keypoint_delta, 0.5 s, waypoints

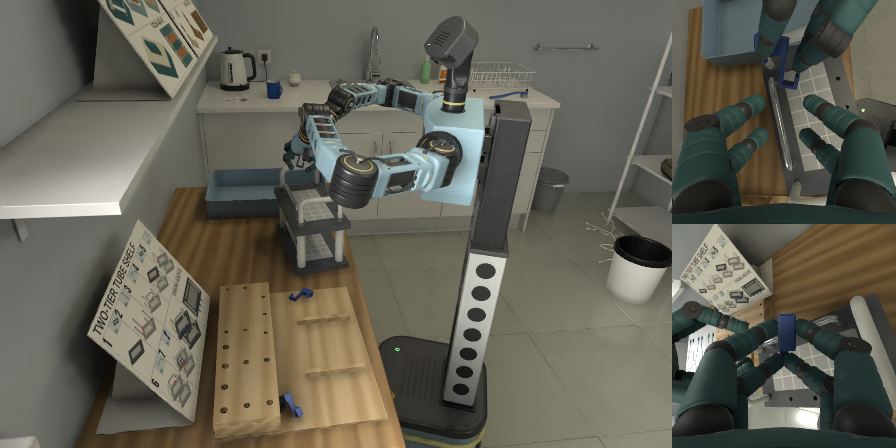R -98 548 1412, -56 62 -55, -7 62 78, 11, tips 18 -11 131, 19 16 131, -19 6 128, -19 -7 128. L -93 548 1338, -22 81 55, 97 21 8, 34, tips 19 25 132, 19 -25 131, -19 -24 131, -19 24 131. Base. Camera 859, 1 49 87, 100 -2 0

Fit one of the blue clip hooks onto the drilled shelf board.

R564529481546585590540550580t500509496i500486495m500495498r500505498 L531478510436524431492534335t500500500i500499500m500500500r500500500 B500500500
